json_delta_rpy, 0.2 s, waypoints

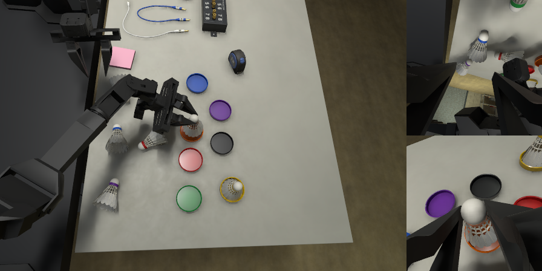R 503 -1 101, 80 -14 -58, -16 -99 2, 25. L 248 92 165, 9 -67 -74, 99 14 -1, 42. Camera 447 -269 737, 13 32 -94, 99 -2 13

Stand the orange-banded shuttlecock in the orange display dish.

{"right": {"position": {"x": 2.7, "y": -3.2, "z": -8.1}, "rotation": {"roll": 0.3, "pitch": 2.7, "yaw": -0.6}, "grip": 0.33}, "left": {"position": {"x": 0.0, "y": -0.8, "z": 0.3}, "rotation": {"roll": 0.0, "pitch": -0.1, "yaw": -0.8}, "grip": 0.63}}
